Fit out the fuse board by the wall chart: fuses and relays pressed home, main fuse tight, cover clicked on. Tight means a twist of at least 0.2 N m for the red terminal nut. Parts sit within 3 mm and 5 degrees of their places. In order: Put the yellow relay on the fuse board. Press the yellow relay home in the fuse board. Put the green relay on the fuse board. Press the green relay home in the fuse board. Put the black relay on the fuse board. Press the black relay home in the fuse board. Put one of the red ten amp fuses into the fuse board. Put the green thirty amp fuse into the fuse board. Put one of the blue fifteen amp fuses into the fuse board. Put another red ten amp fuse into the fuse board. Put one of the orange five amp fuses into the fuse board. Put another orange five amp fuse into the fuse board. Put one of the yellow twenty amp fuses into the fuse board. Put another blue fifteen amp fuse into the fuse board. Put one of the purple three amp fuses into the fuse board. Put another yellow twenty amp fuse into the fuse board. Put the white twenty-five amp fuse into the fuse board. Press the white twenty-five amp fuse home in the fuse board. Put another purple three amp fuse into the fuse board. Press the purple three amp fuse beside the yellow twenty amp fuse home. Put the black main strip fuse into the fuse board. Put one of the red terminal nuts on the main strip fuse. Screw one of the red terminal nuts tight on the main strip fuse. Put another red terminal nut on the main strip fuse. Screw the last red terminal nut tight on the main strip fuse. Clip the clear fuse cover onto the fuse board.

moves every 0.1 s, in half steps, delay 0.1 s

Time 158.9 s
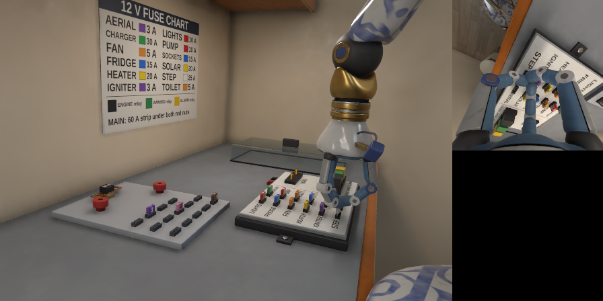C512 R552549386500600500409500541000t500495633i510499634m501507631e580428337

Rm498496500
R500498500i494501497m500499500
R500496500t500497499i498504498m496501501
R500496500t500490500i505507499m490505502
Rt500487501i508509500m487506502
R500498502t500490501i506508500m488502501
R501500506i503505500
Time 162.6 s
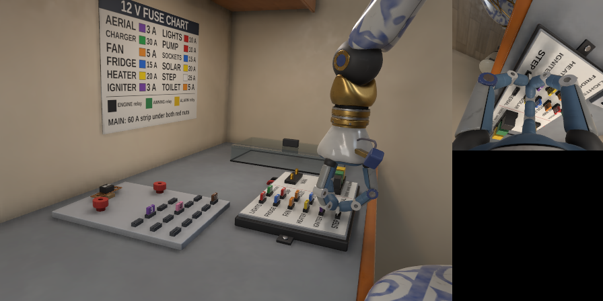C512 R553552388500600501409499541003t500493633i505509632m495509632e579429339

hold
Rt500523477i473478465m526479466
hold
R509498496
R504500499
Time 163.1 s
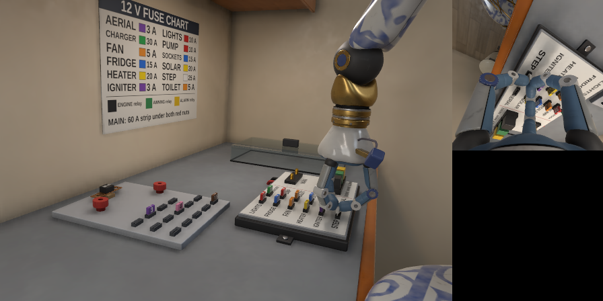C512 R553552388500600501409499541003t500494633i505510633m495510632e579429339

R500500500
R498500502t500522478i473479466m526480467
R498500502t500512490i485488486m514488486
R498500502t500501500i499500500m501500500
Rt500500499i501501500m499501500
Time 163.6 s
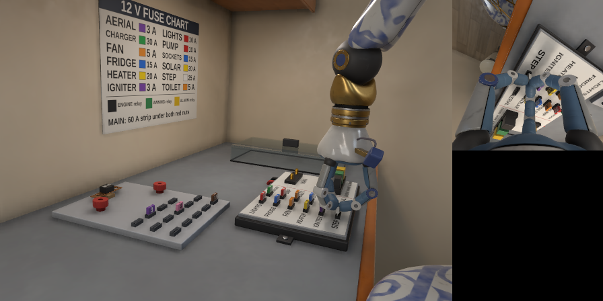C512 R553552388500600500409500542003t500493634i505509633m495509633e579429340

Rt500499499i501502500m499502500
Rt500498499i501502499m499502499
Rt500497499i502502499m498502499
Rt500491499i508502500m492502500
Rt500491499i507500500m493500500
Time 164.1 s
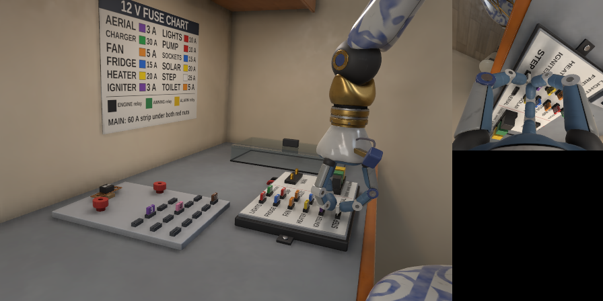C512 R553552388500600500409500541010t500489633i508511633m492511632e579429340

Rt500494499i506498500m494498500
Rt500499500
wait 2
Ri500499500
hold
R500492500
R500480500
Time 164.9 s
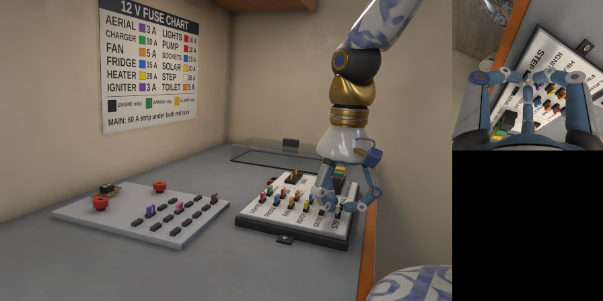C512 R553552388500600500409500541020t500482633i515509633m485509633e579429340

R500476500500496500500
R500480500500488500500
R501488496498472500500
R502494492500454500500
R502498490500438500500
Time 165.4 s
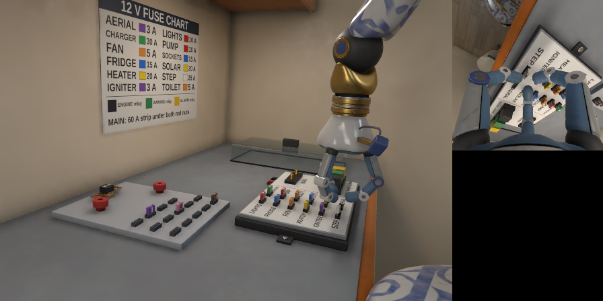C512 R553547388500600500405500532020t500482633i515509633m485509633e581428336

R502500490500428498500
R502500490500424498500
R503500488500422500500
R503500486498422500500
R503500488498422500500
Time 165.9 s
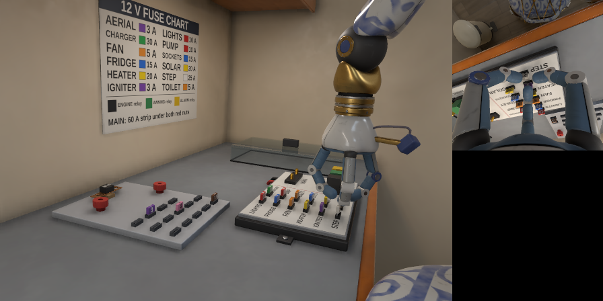C512 R553547385500600500406500467020t500482633i515509633m485509633e582428334

R503498488500424500500
R503498488500426500500
R502500490500438500500
R501502494500454500500
R501508496500472500500
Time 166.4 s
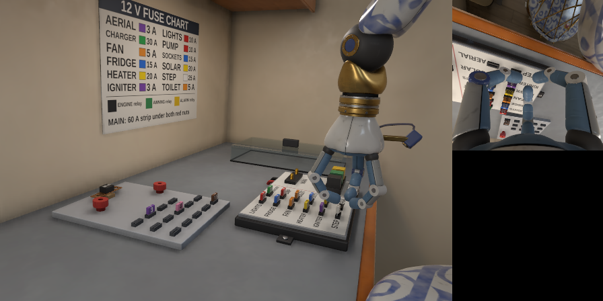C512 R554547382500600500447500415020t500482633i515509633m485509633e583427331

R500520498500488500500
R500526500500496500500
R500526500
R500518500
hold
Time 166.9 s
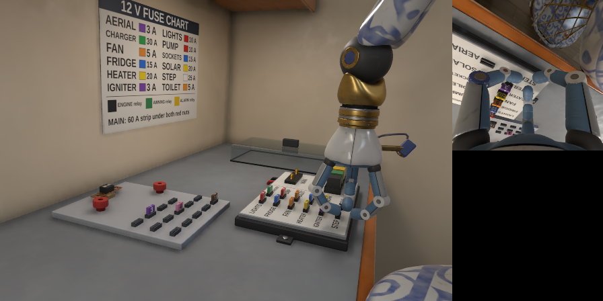C512 R554552381500600500459500409020t500482633i515509633m485509633e581428335

hold
hold
hold
R498500500
R496500501
R495500503
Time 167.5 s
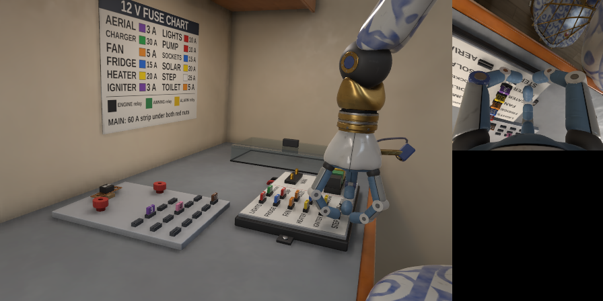C512 R554553381500600500459500409020t500482633i515509633m485509633e581428336

R495500503
R495498503
R496498501
R493500503
R493500503
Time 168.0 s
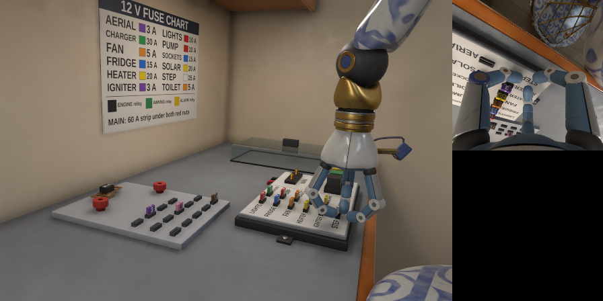C512 R553553382500600500459500409019t500482633i515509633m485509633e580428337

R493500505
R491500504
R489500506
R489500506
hold
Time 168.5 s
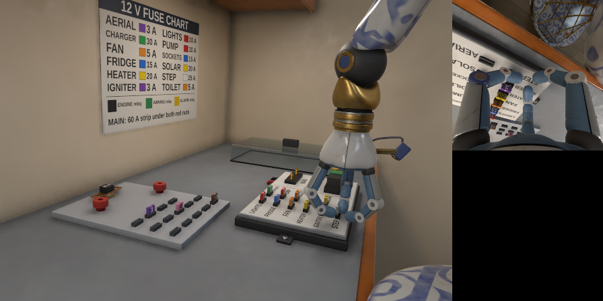C512 R552553382500600500458500409019t500482633i515509633m485509633e580428337

hold
hold
hold
hold
hold
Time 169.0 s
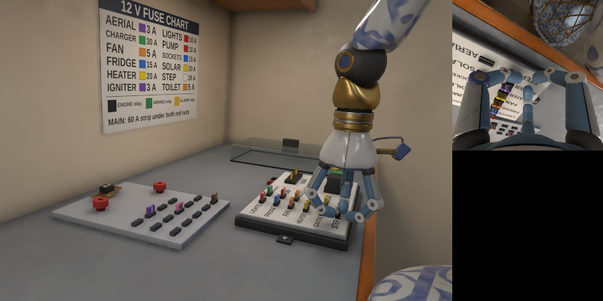C512 R552553382500600500458500409020t500482633i515509633m485509633e580428337

hold
hold
hold
hold
hold
